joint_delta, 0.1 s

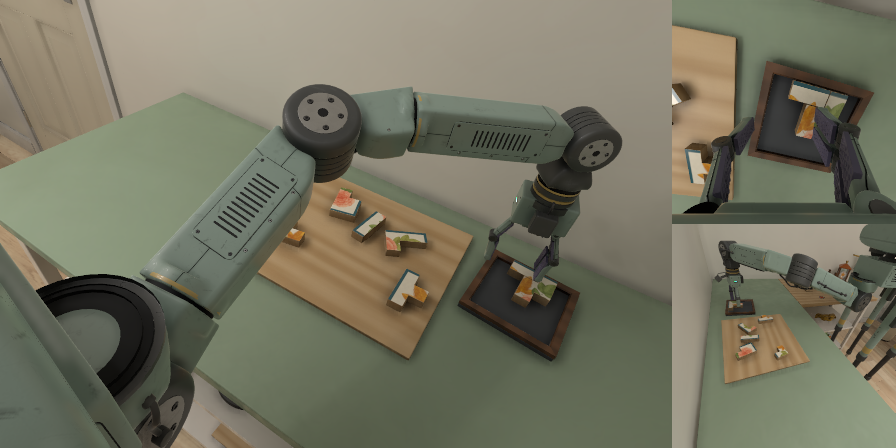R joints -16 111 101 67 66 88 -67, 827 -185 74, 1 0 -100, 33 -94 0, 75. Torso joints 571. Base. Camera 219 -235 581, 59 44 -68, 66 -75 9

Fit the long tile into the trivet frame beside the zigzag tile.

R411501465578509503358521 B500500500
